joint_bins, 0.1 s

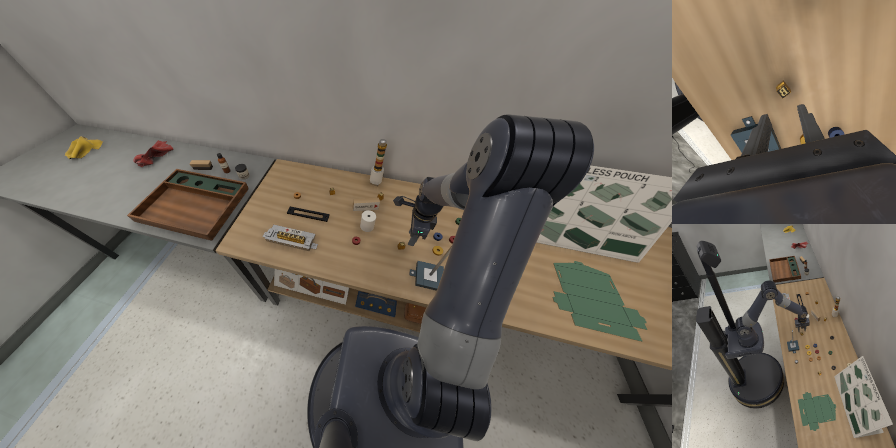R joints -2 42 93 0 45 -87, 499 16 89, 0 1 -100, 100 -2 0, 40. Torso joints 528. Base. Camera 13 171 745, 58 14 -80, 24 -97 0

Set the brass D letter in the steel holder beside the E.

140 130 124 128 130 116 93 128 128 128 128
